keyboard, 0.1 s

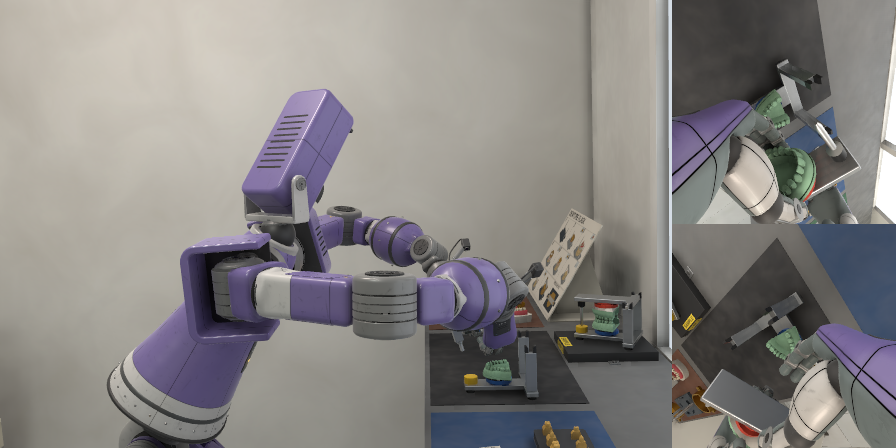R 280 386 1442, -14 3 99, 25 97 1, 64, tips 15 7 124, 21 86 126, 4 86 125, -13 87 121. L 270 388 1527, 14 -3 -99, -26 -97 -1, 58, tips 15 -11 124, 21 -82 125, 4 -88 125, -12 -79 121. Base. Camera 558, -1 12 99, 100 6 0

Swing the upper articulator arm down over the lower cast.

R> a1 f1 w3 L> x14
